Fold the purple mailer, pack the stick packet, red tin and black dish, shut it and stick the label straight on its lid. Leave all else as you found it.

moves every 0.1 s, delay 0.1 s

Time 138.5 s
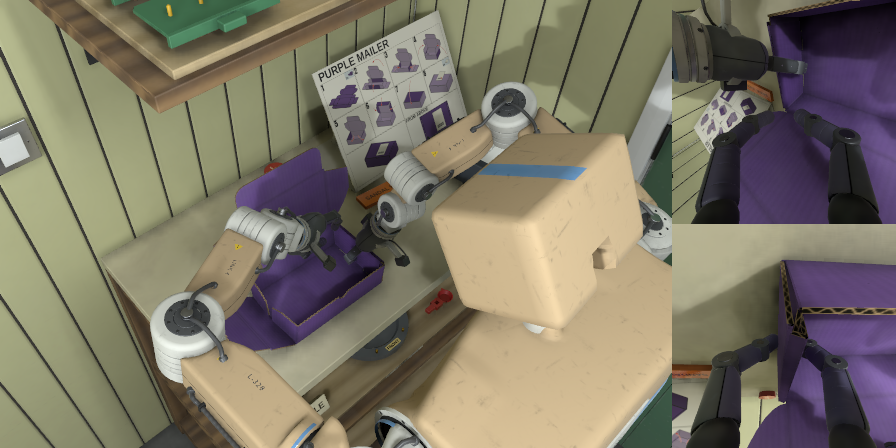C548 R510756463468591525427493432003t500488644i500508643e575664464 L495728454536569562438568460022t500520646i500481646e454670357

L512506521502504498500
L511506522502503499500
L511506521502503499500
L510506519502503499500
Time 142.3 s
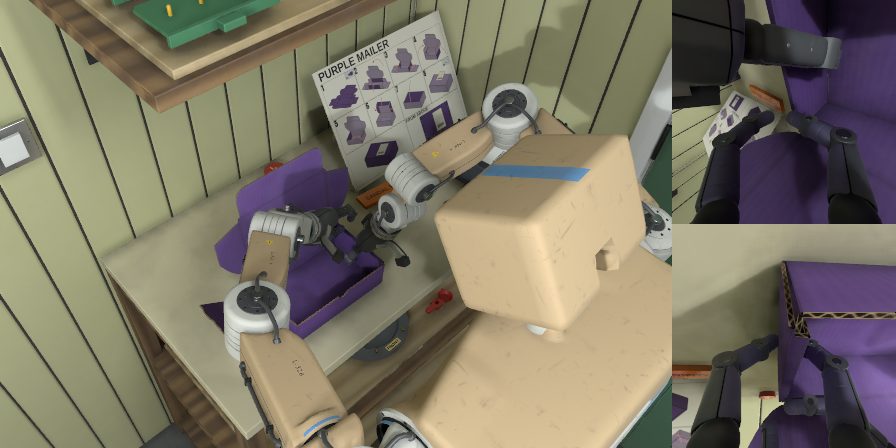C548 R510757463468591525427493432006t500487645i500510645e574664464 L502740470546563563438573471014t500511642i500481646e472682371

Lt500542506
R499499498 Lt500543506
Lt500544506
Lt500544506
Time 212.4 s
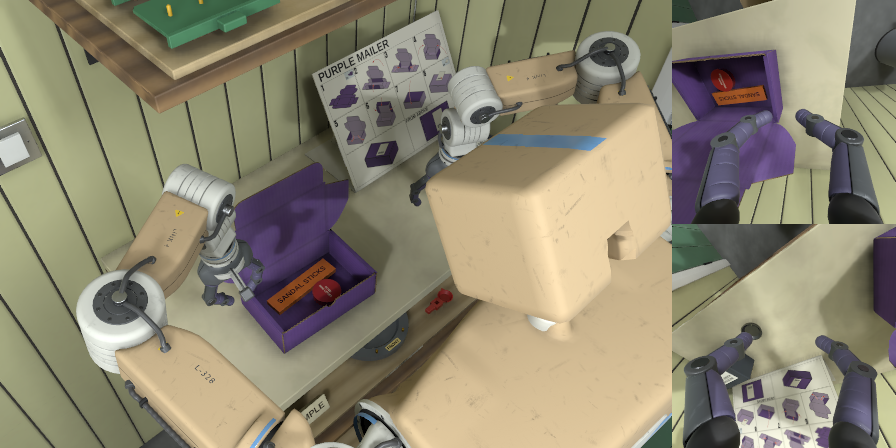C548 R553724475496598522402500481074t500455646i500545646e606637458 L457719409508598520420518442027t500522646i500478647e441644344

R532519542500491500500 L493505482501498488500e486506479
R527516535500492500500 L494504484501499491500e489508483
R520512528500493500500 L495503488501499493500e493506488
R511506515 L498501492e497505495
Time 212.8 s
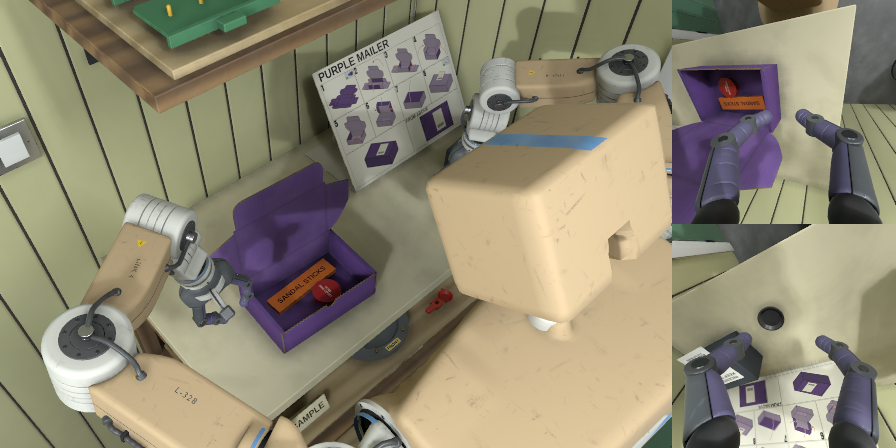C548 R566732493493598519405500468074t500454646i500545646e616643459 L454721403523595521425531441027t500522646i500478647e434646334

L499499496500500498500e500502500
R501498499
hold
hold
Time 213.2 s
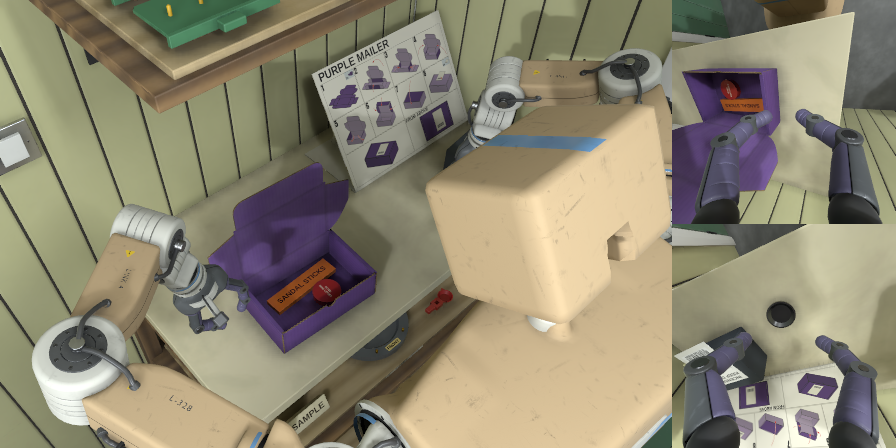C548 R569735497493598519406500465074t500454646i500545646e618645459 L453722401527594522427534441027t500522646i500478647e433647332

hold
R499498498
R499498497
hold
hold
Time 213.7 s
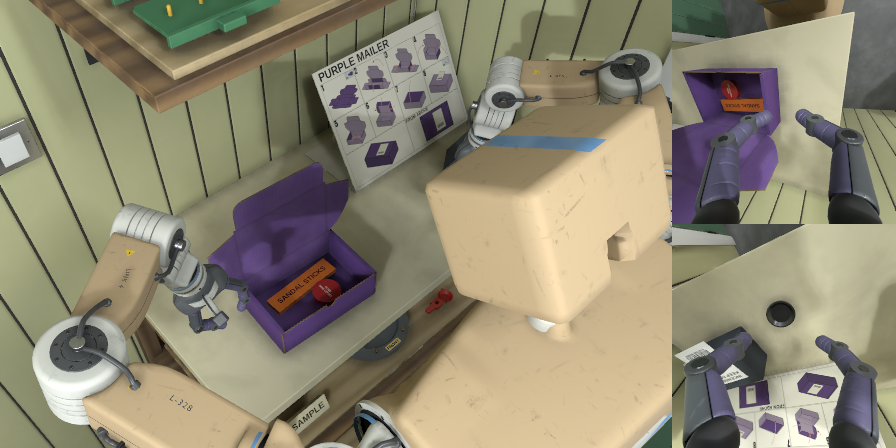C548 R568734497493598519406500465074t500454646i500545646e617645459 L453722401527594522427534441027t500522646i500478647e433647332

hold
R500510501
R500522504
R500530506
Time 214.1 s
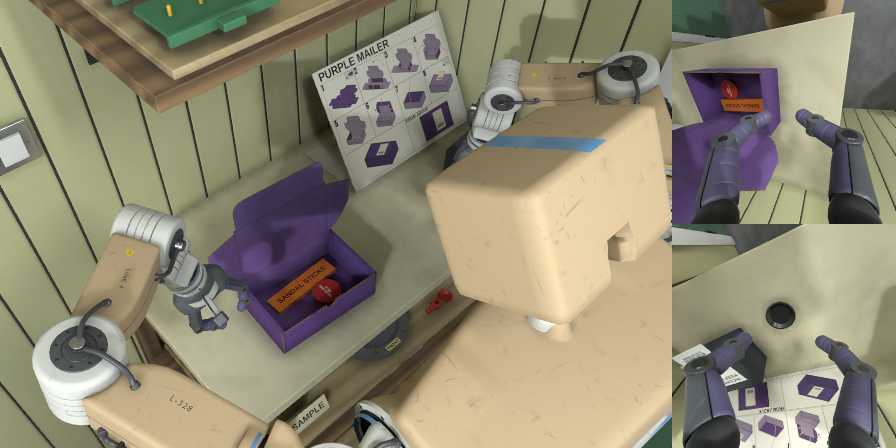C548 R568738497493598519406500465074t500454646i500545646e617646459 L454722401526594522427534441027t500522646i500478647e433647332

R499532507
R499529506501501500500
R499525504
R499520502
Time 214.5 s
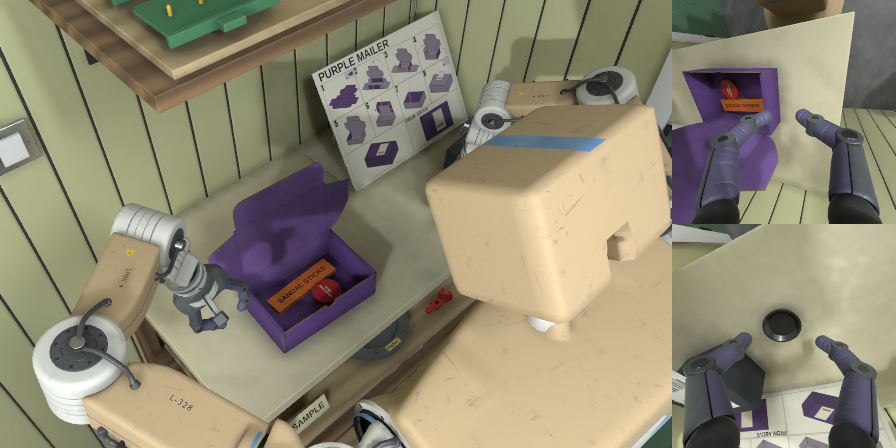C548 R568751501493598519406500466074t500454646i500545646e612654460 L454722401526594522427534441027t500522646i500478647e433647332

R499516502
R499513502
R500510501
R500505499
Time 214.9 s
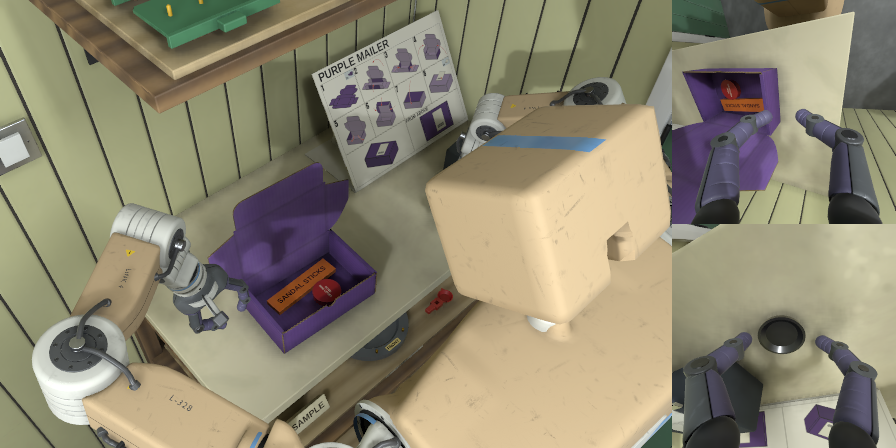C548 R567758502493598520406500466074t500454646i500545646e609659460 L453722401526594522427534441027t500522646i500478647e433647332

hold
R501500499500500500500
hold
hold
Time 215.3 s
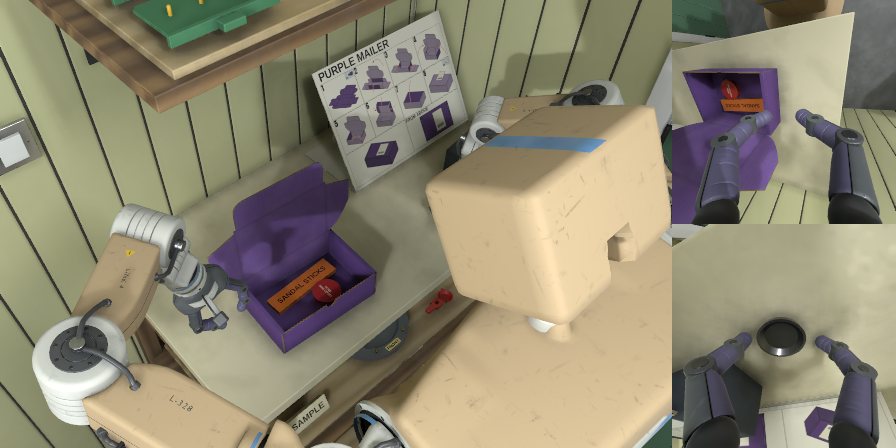C548 R567759502493598520406500466074t500454646i500545646e609660460 L453722401527594522427534441027t500522646i500478647e433647332

Rt500505500i500494501 L501499499
hold
Rt500505500
Rt500505500i500495500
Rt500505500i500495500
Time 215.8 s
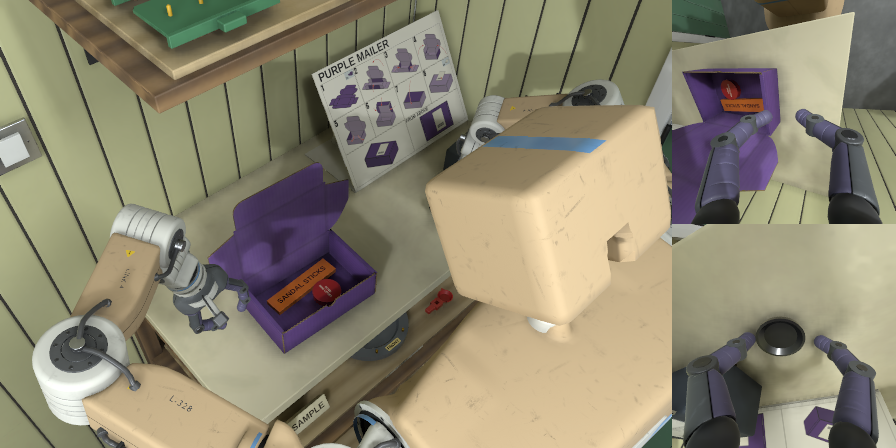C548 R567759502492598520406500465068t500459646i500543647e609660460 L453722401527594522427534441027t500522646i500478647e433647332

Rt500505500
R501500498t500505500i500501500
Rt500505500i500501500
Rt500505500
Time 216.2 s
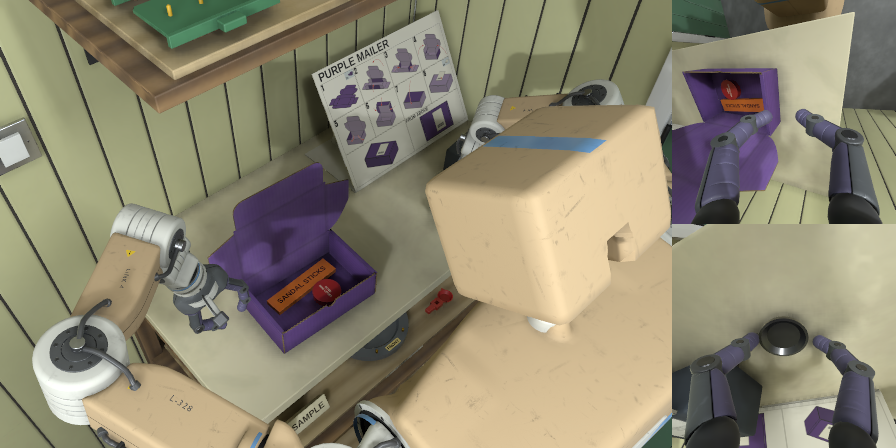C548 R567759502493598520406500466062t500463646i500542646e609660460 L454722401527594522427534441027t500522646i500478647e433647332

Rt500505500
Rt500505500
Rt500505500
Rt500505500
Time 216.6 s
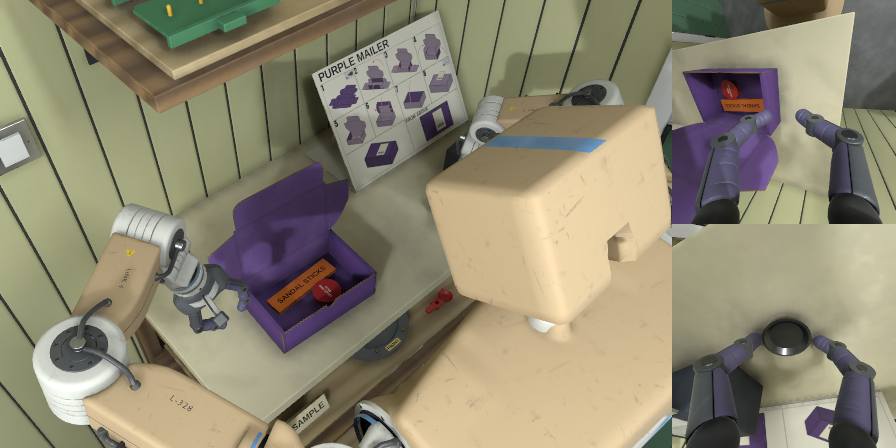C548 R567759503493598520406500466059t500467646i500543646e609660460 L454722401527594522427534441027t500522646i500478647e433647332

Rt500505500
Rt500505500
Rt500505500
Rt500506499
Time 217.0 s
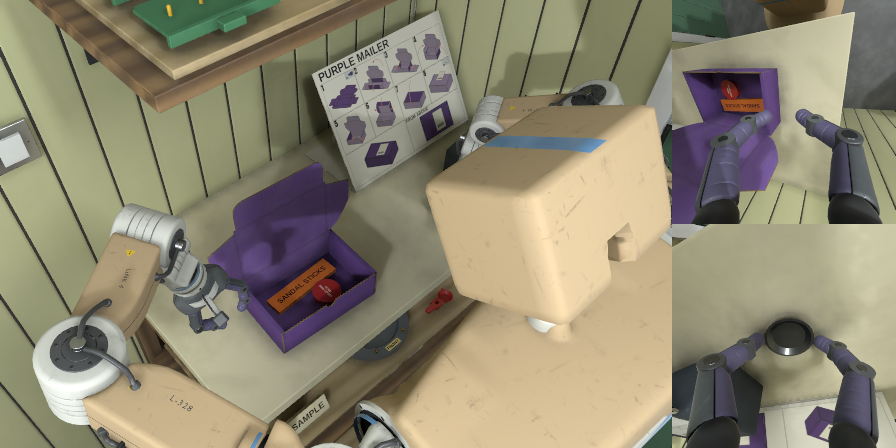C548 R567759503493598520406501466056t500470646i500543646e609660460 L454722401527594522427534441027t500522646i500478647e433647332

hold
Rt500501499i500499500
Rt500504499i500493500
Rt500508498i500487499
Rt500511498i500484499
R501499498
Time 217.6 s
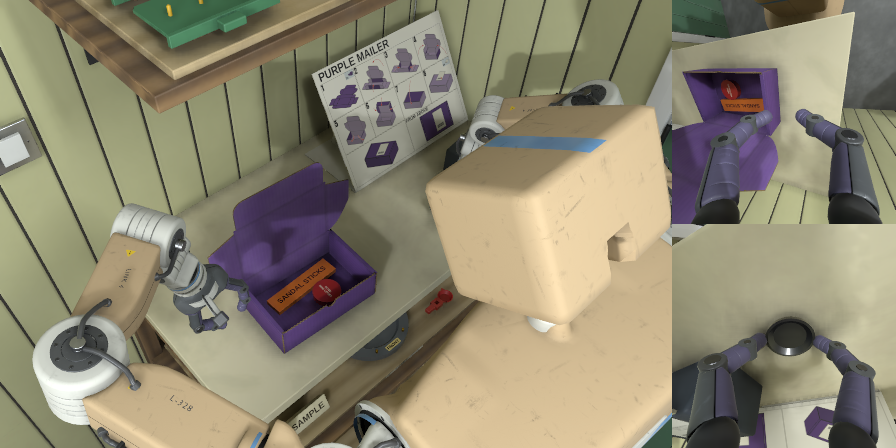C548 R567759502493598520406500466053t500472646i500542646e609660460 L454722401527594522427534441027t500522646i500478647e433647332

R502493497i500483498
R502486495
R502478494t500510497e504485500
R502472493
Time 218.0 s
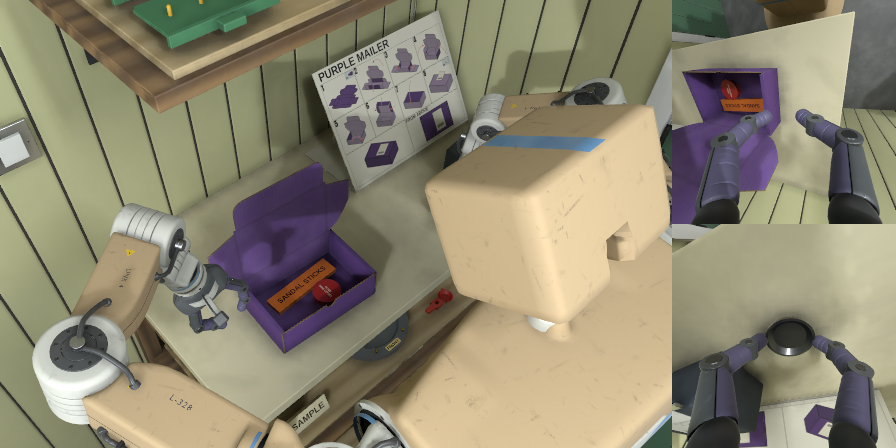C548 R567757502493598520406500466051t500473646i500541646e610658460 L454722401527594521427534441027t500522646i500478647e433647332

R503465492
R503461491
R503460491
R503464492
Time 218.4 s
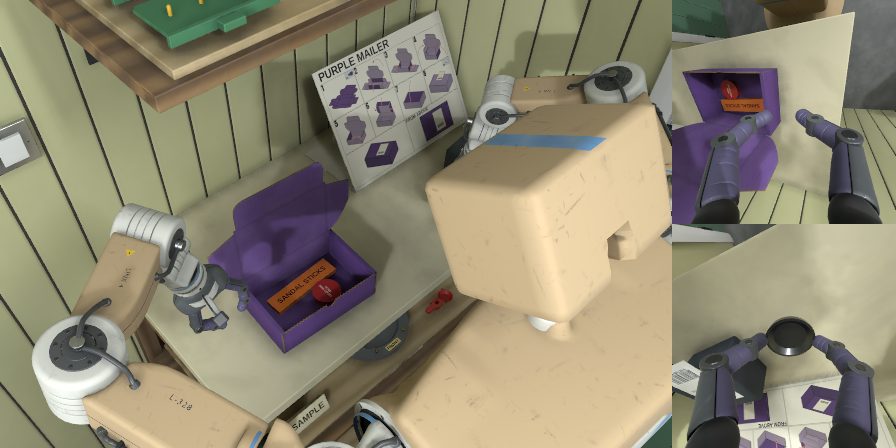C548 R568744499493598520406500466051t500473646i500541646e615650460 L454722401527594522427534441027t500522646i500478647e433647332

R502478495
hold
hold
hold
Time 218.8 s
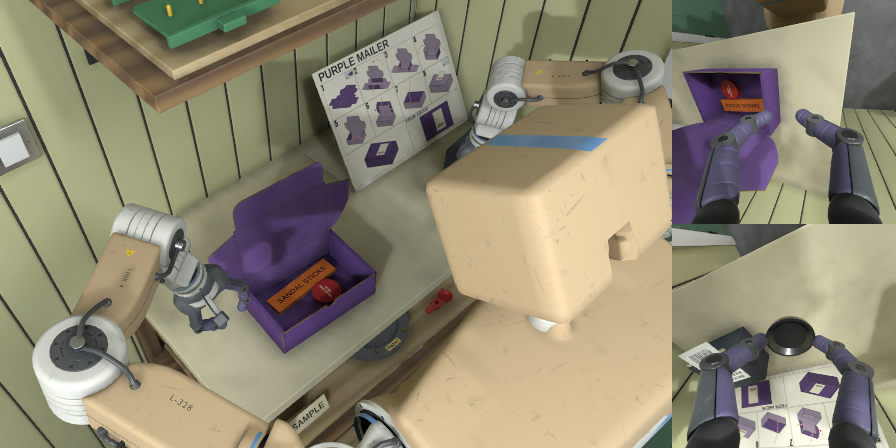C548 R569734497493598520406500466051t500473646i500541646e618645459 L454722401527594522427534441027t500522646i500478647e433647332

R488498489500498501500
R475498479499496501500
R464498470499494501500e476497501
R458498465499493502500e472495500
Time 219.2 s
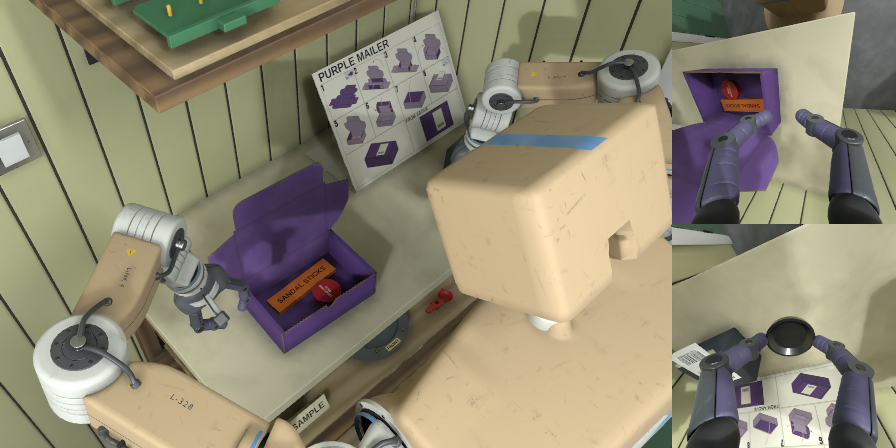C548 R564734493491598519407499463051t500473646i500541646e616645459 L454722401526594521427534441027t500522646i500478647e433647332

R450498459499491502500
R446498455499490503500
R442499452499490503500
R440499451498490503500
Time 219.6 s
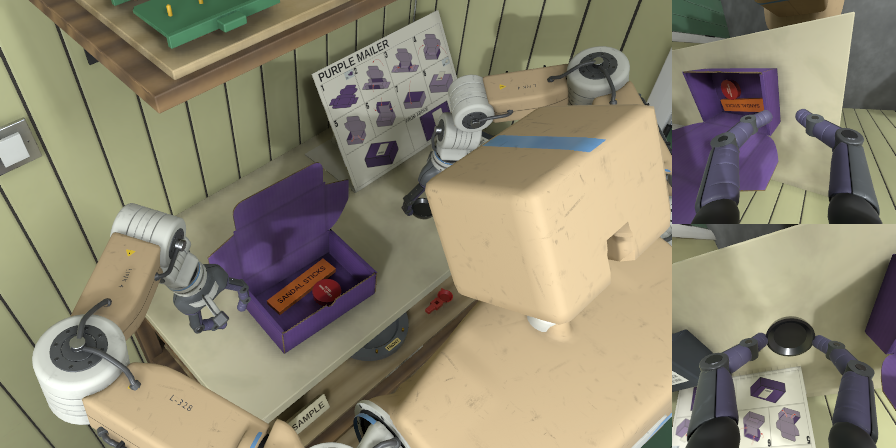C548 R544734477487598517412496452051t500473646i500541646e602644459 L454722401526594522427534441027t500522646i500478647e433647332

R437498449498489503500e446503486
R438499449499489503500e446502481
R439499450499489503500e446504476
R442499453498490503500e449506472
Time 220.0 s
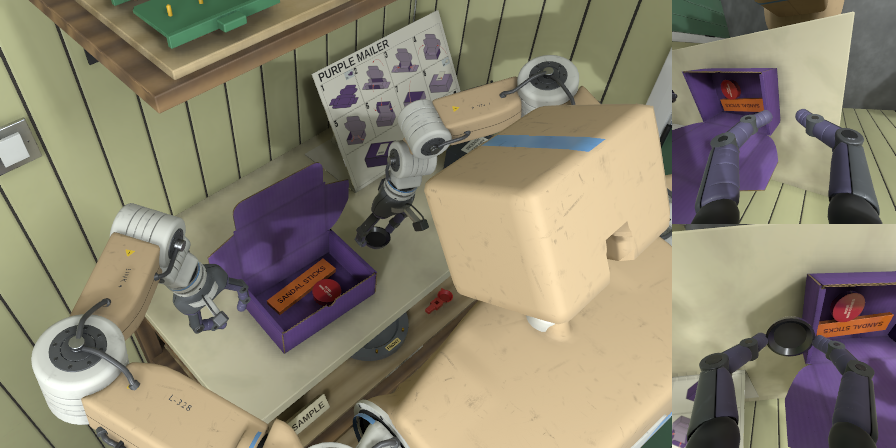C548 R517734457481597512421492439051t500473646i500541646e580645453 L453722401526594522427534441027t500522646i500478647e433647332

R447498456498491503500e454507470
R453498461499492503500e460506469
R461499467500493503500e467505470
R467499472500494503500
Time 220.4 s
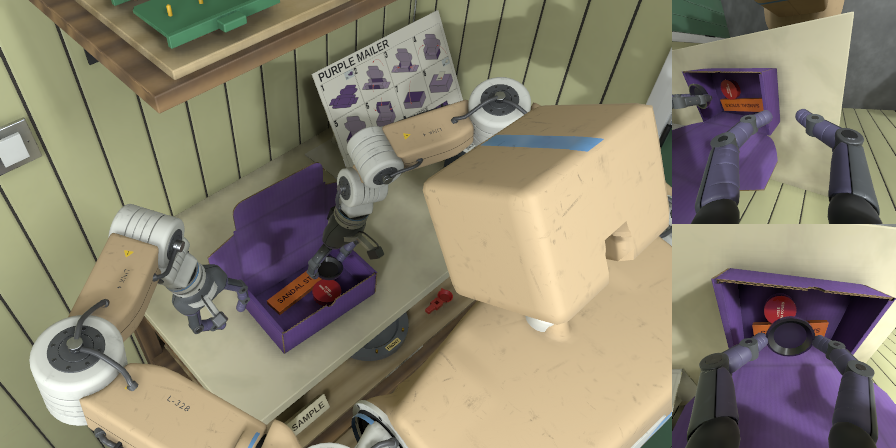C548 R494734438477597507430488430051t500473646i500541646e561647440 L453722401527594522427534441027t500522646i500478647e433647332

R477498481500496502500
R487501488500498501500
R494511493500499501500
R498521497
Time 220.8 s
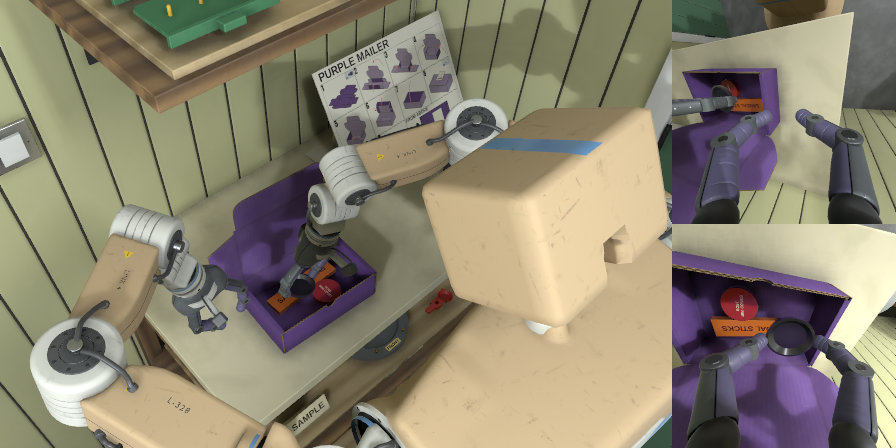C548 R483735429475597505435487425051t500473646i500541646e552649431 L453722401527594522427534441027t500522646i500478647e433647332

R500530498
R502535498
R502531499
R502525500
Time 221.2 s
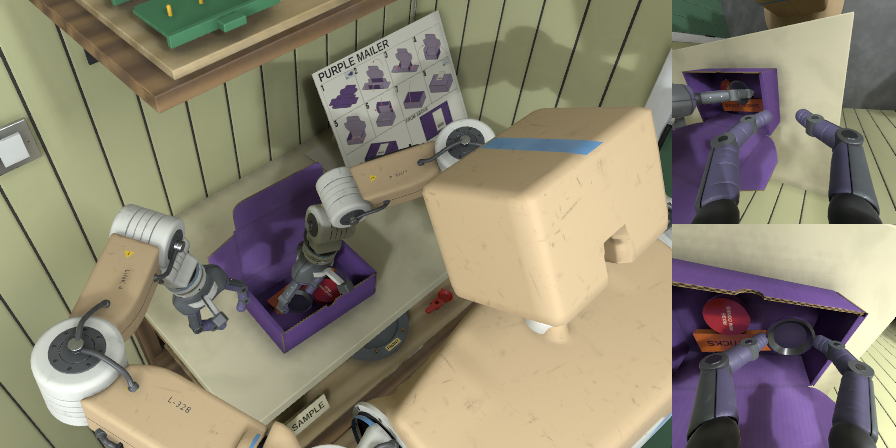C548 R482747428474597505435487425051t500473646i500541646e550657429 L453722401527594522427534441027t500522646i500478647e433647332

R501517500
R501511501
R500505503
R498502505
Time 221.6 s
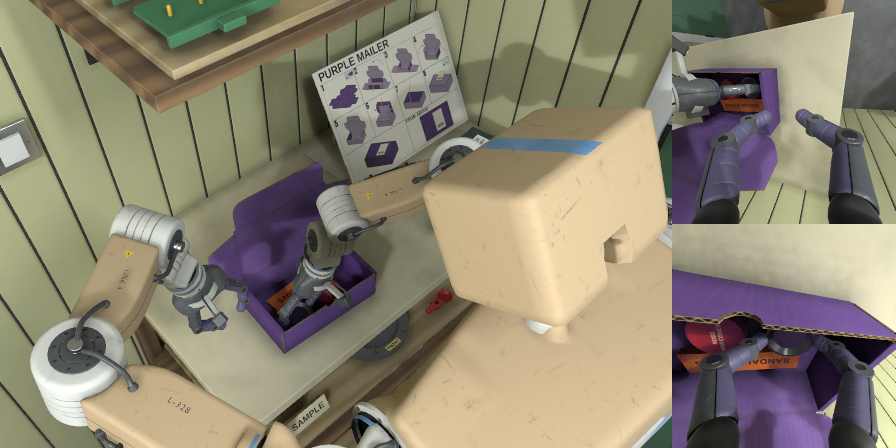C548 R481756428474596505435487425051t500473646i500541646e549664427 L453722401527594522427534441027t500522646i500478647e433647332

R497500506
R497499505
R499498503500500501500
hold
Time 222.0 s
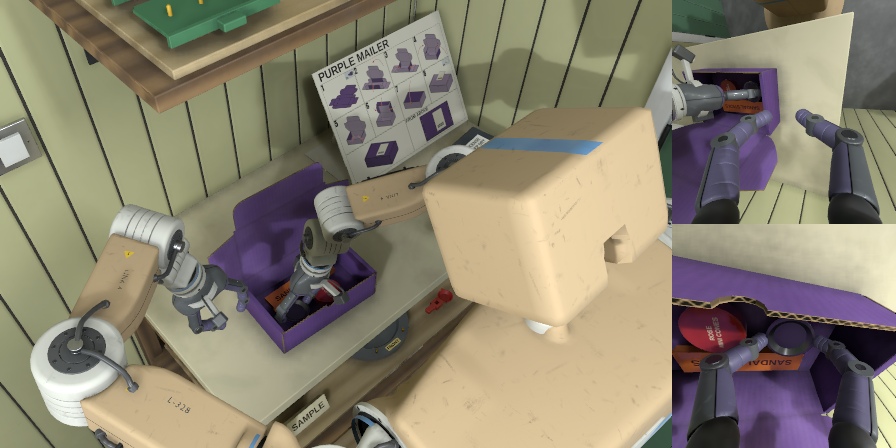C548 R479757430474596505435487425051t500473646i500541646e548665424 L453722401527594522427534441027t500522646i500478647e433647332

hold
hold
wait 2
R504499500
R505499501
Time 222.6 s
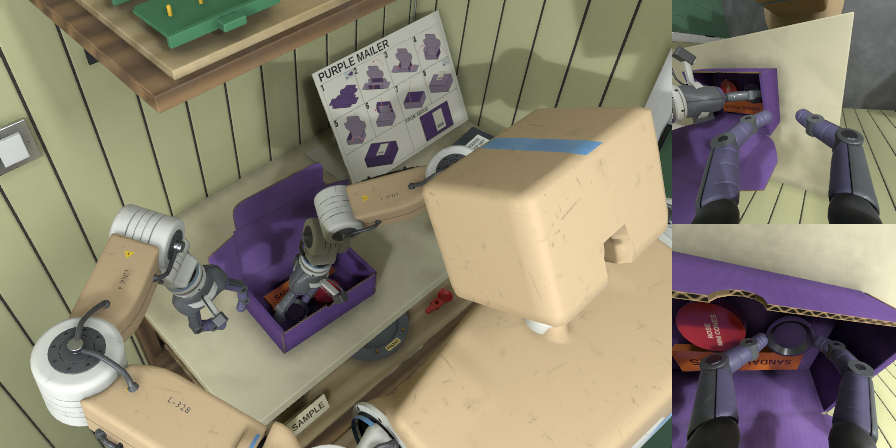C548 R479757431473596505435486425051t500473646i500541646e548665425 L453722401527594522427534441027t500522646i500478647e433647332

hold
hold
hold
Rt500505499i500492499
R501497498t500499500i500499500
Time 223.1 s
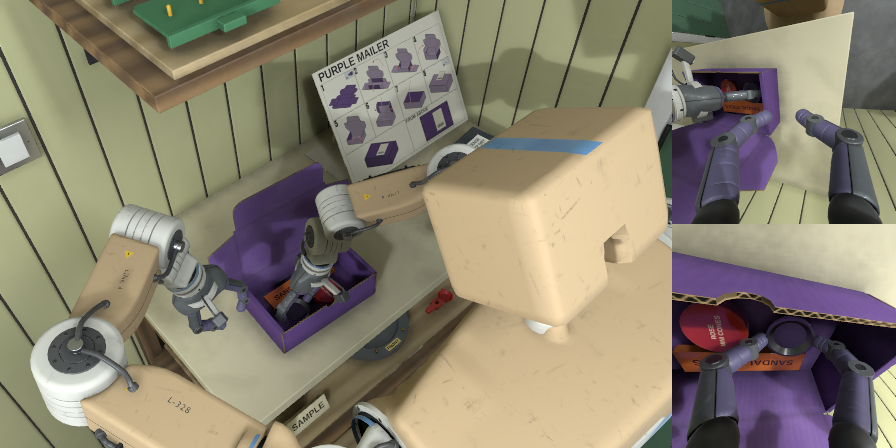C548 R480757431473596505435486425051t500473646i500541646e549665425 L453722401527594522427534441027t500522646i500478647e433647332

R500490497t500498500i500502500
R501480497t500496500i500504500
R504468498t500489500i500506500
R507459500t500488500i500503500
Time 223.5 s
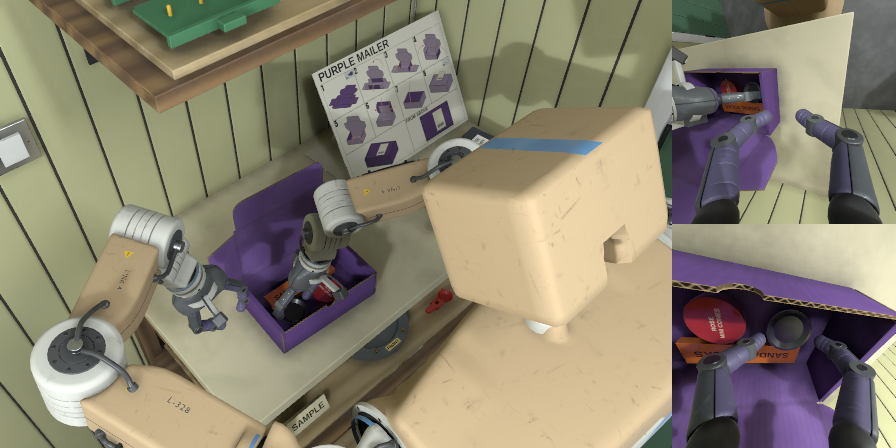C548 R479752430473596505435486425058t500469646i500544646e548663426 L453722401527594522427534441027t500522646i500478647e433647332

R509456501t500492500i500498500e507469510
R509459502i500494500e507470508
R507474501
hold
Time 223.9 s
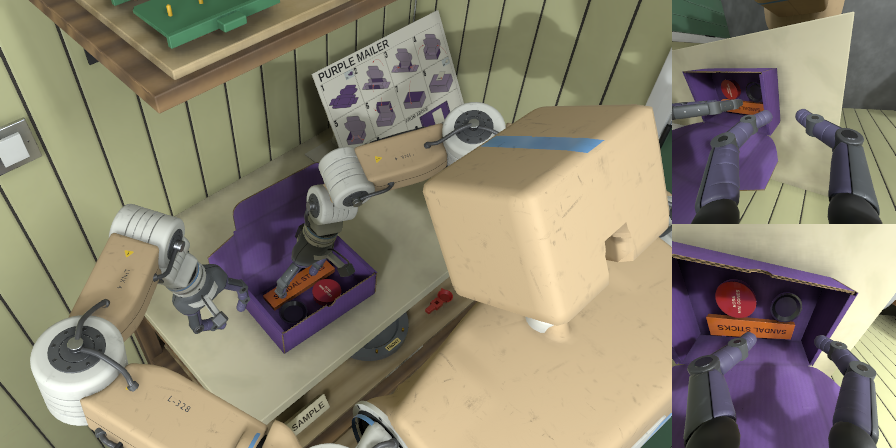C548 R482735431473596506435486425067t500459646i500543646e552650431 L453722401527594522427534441027t500522646i500478647e433647332

hold
hold
R514487511499502501500t500506500i500494500 L501491503502500501500t500501500i500499499
R527475524498504502500t500512500i500488500 L499483507503500502500
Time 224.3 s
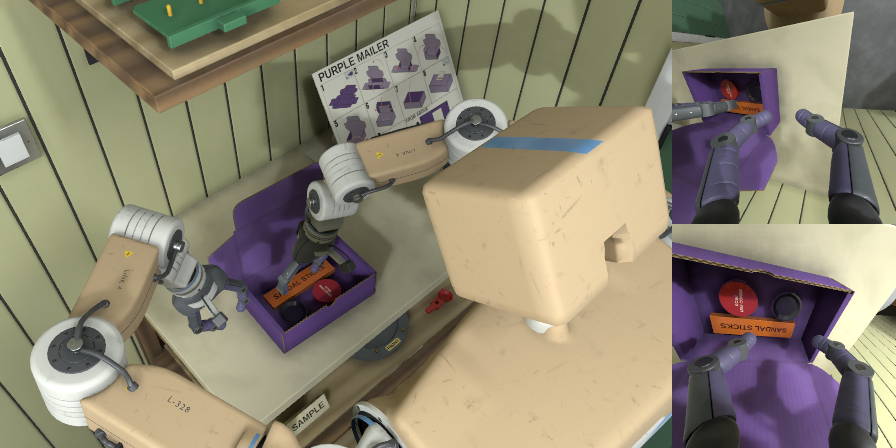C548 R482734431473596505435486425065t500459646i500541647e553649431 L453722401527594522427534441027t500522646i500478647e433647332

R539466536497505504500t500512500i500488500 L499476511504500504500t500501500i500499500
R544462541497505504500t500512500i500488500 L499473513505500505500
R543462541497505504500t500505500i500495500 L498474513506500505500
R538465538497505503500t500504500i500495500 L495476514507500505500
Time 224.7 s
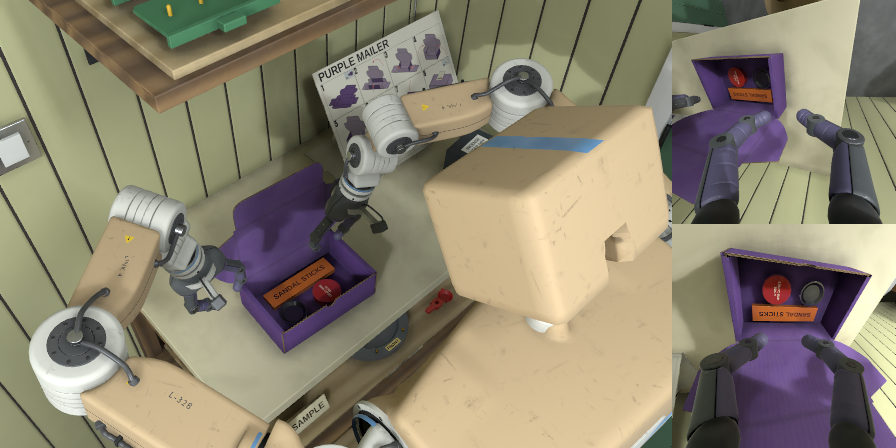C548 R498720447468595504431480431036t500474646i500527647e570641446 L452712406521594528425534443029t500523646i500477647e434643332

R525475529499500502500t500503499i500496499e528486510 L495484514507503507500
R513484523503493501500t500510497i500487496 L495492513507508509500
R505490519509482500500t500503499i500496499 L495497513507518512500
R500493518514471500500t500497501i500502501 L495498514506529516500
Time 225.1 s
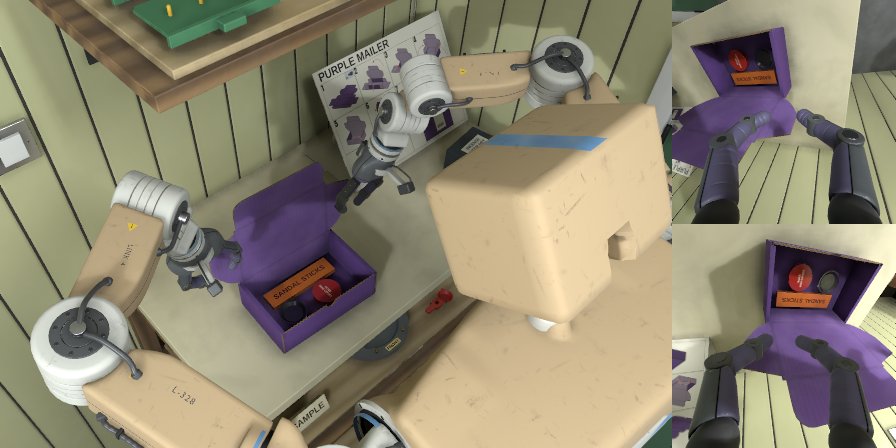C548 R506711459465594504435479427020t500482644i500518644e584635452 L449707413514592536417531453029t500523646i500477647e435639333

R498494517517463501500 L495497514506536519500
R498494517518461501500t500497501 L495497514506538520500
R498493518518462501500 L495497514506538520500
R498493519517464501500 L495497514506535518500
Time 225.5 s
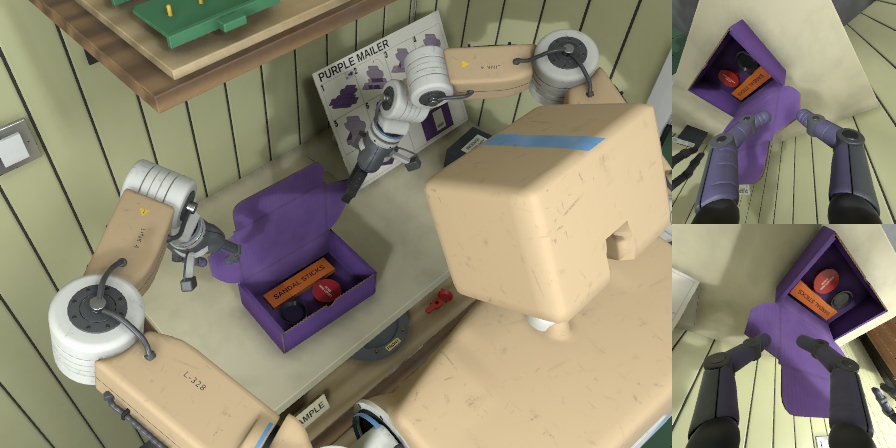C548 R505709467462592507482499402029t500477646i500522646e585632452 L446706419508592538400507504029t500523646i500477647e439636338

R498493519517464501500 L494497515507535518500e508493508
R498493519517464502500 L494497515508536519500
R499493517515468502500 L494498513507532517500
R500494514512474501500 L496498510506525514500
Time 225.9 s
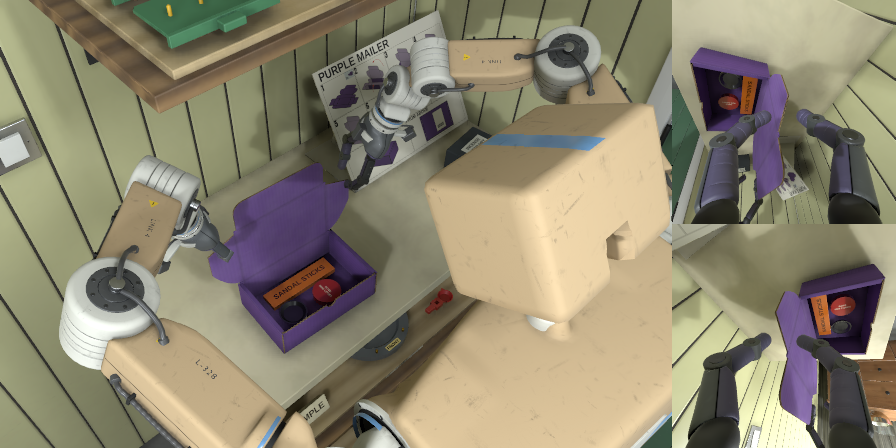C548 R504706475456590506533523408029t500477646i500522646e586630451 L443706426505590543417480552029t500523646i500477647e442633341

R500496507508484500500 L498498506504515508500
hold
hold
hold
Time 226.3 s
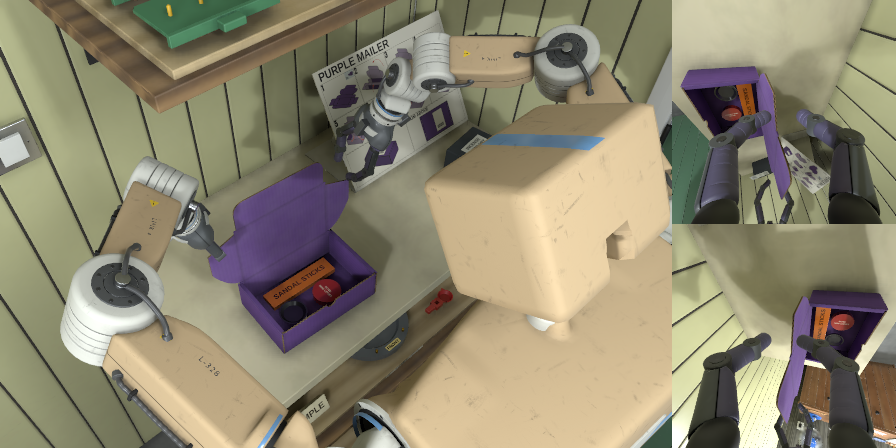C548 R503705478455589506550531419029t500477646i500522646e586630451 L442705429504589546431470565029t500523646i500477647e442633341

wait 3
R500499498
L501499498500500501500
hold
hold
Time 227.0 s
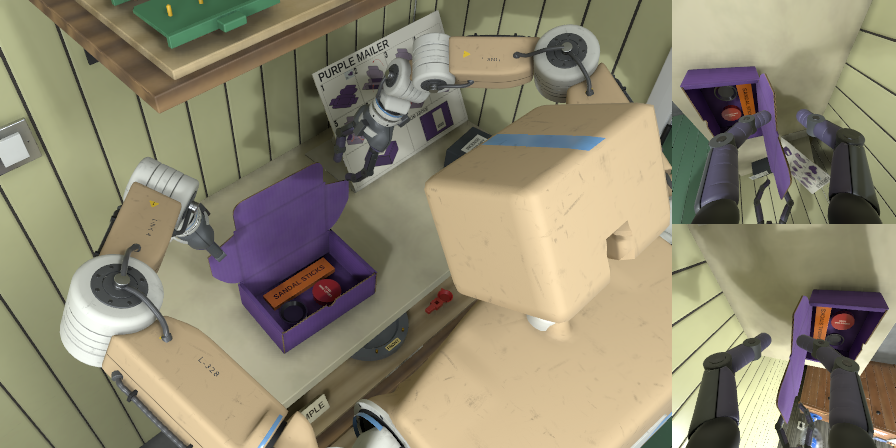C548 R503705478455589506549531419029t500477646i500522646e586630451 L442705429504589546431469565029t500523646i500477647e442633341

hold
R499508496e495504499 L506507500500497500500
R497517494 L510516502500494500500
R496522493 L510522503500495500500
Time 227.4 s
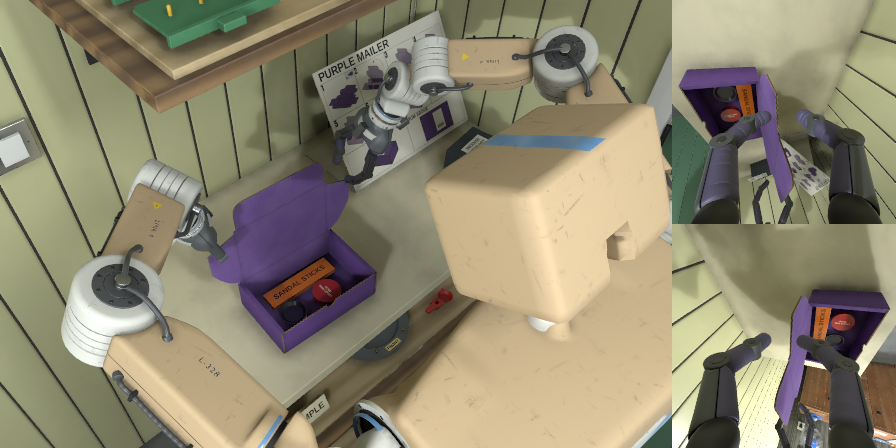C548 R502708477455589506549531419029t500477646i500523646e586630451 L443708429502589546429469563029t500523646i500477647e442633341

R496521494 L507521503
R496519494 L506519503
R497514495 L505515502
R499508497 L503508500
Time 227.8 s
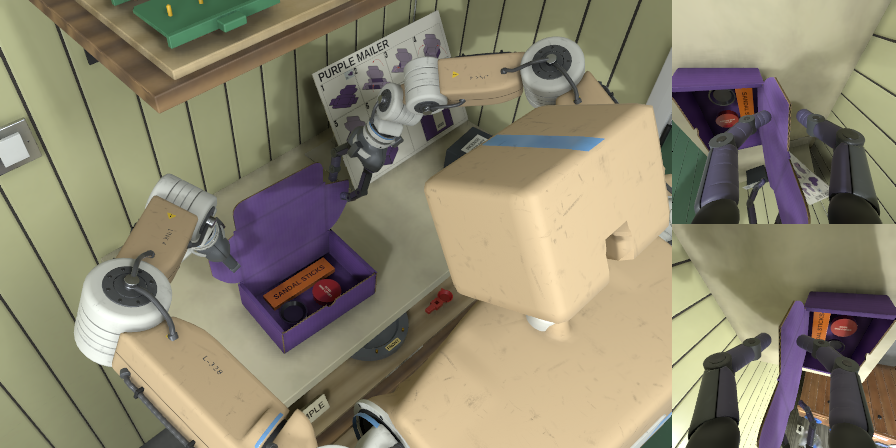C548 R500717475455589506549530419029t500477646i500523646e583635451 L446717431501589546427469561029t500523646i500477647e443639345

hold
hold
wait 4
L501498499
hold
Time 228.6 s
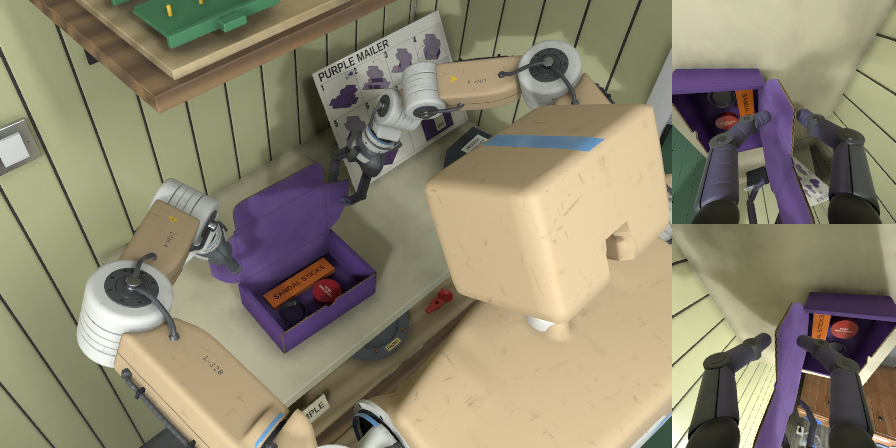C548 R500718475455589506549531419029t500477646i500523646e582637452 L446718431501589546427469561029t500523646i500477647e443640345

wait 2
Rt500505500i500496500 Lt500496500i500505500
hold
Rt500505500i500496500 Lt500496500i500506500
Rt500505500i500496500 Lt500496500i500506500
Rt500505500i500496500 Lt500496500i500506500
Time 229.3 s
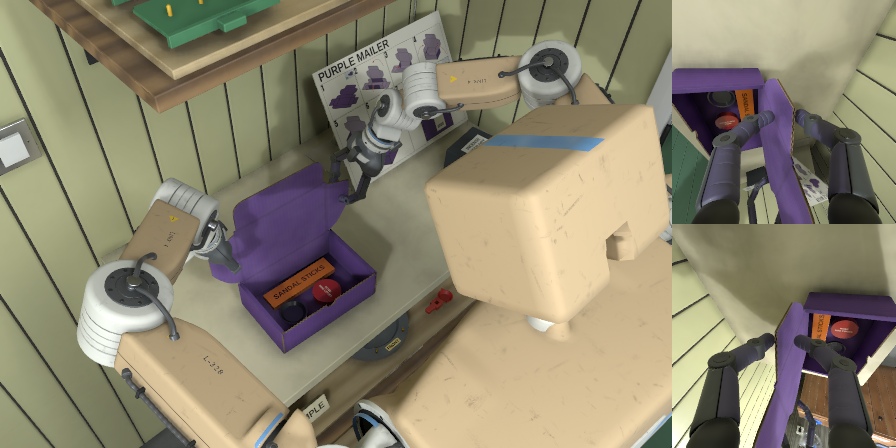C548 R500718475455589506549531419020t500482646i500519646e582637452 L446718431501589546427469561021t500519646i500482647e443640345

Rt500505500i500496500 Lt500496500i500506500
Rt500505500i500496500 Lt500496500i500506500
Rt500505500i500496500 Lt500496500i500506499
Rt500505500i500496500 Lt500496500i500506499
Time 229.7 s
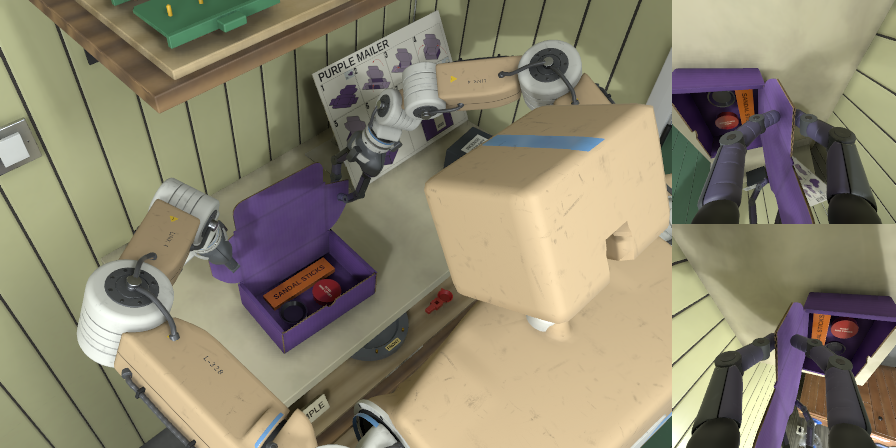C548 R500718475455589506549531419010t500488646i500515646e582637452 L446718431501589546427469561009t500514646i500489647e443640345

Rt500505500i500496500 Lt500496500i500505500
Rt500501500i500496500 Lt500495500i500501500
Rt500501500i500499500 Lt500498499i500504498
Rt500504498i500495498 Lt500495497i500510495
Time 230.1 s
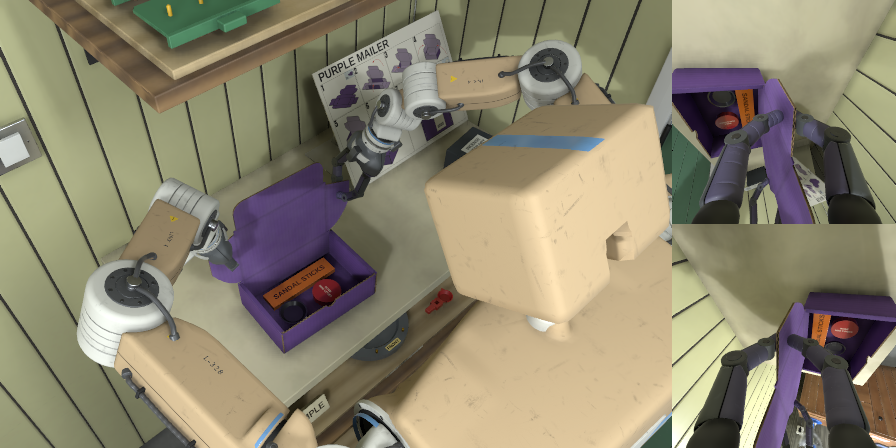C548 R500718475455589506549531419002t500492647i500511647e582637452 L446718431501589546427469561002t500510647i500492647e443640345

Rt500508496i500491496 Lt500493496i500514493
Rt500510495i500488494
Lt500492496
R502498496500505500500 L502498498499495500500
R504498492499515499500 L505498496498487500500t500492497
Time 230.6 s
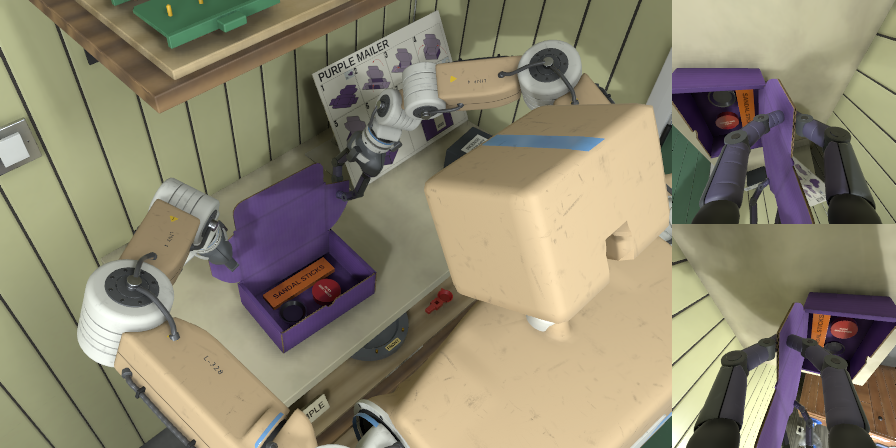C548 R500719475455589506549531419000t500494646i500510646e582637452 L446718431501589546427469561000t500510645i500494646e443640345

R505498489499525498500 L509498494498479499500
R505498487498530497500 L511499493498474499500
R503499486497532497500 L512499493497472498500e517496517
R501499486496531498500 L512499495496471496500
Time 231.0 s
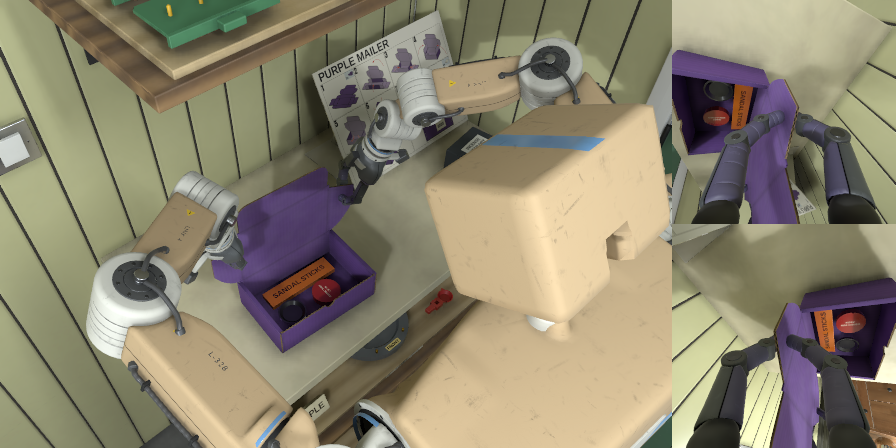C548 R502718472461590518523528407000t500494646i500509646e581635451 L448718429490590542413472540000t500510646i500494646e445639348

R500499486495530498500 L513499497497471495500
R498499486493530499500e475502486 L515500498498470494500
R496499486493529500500e475503485 L515500499498471493500i500509496
R495499486493529501500t500510496i500491497 L514499500499471493500e524502519
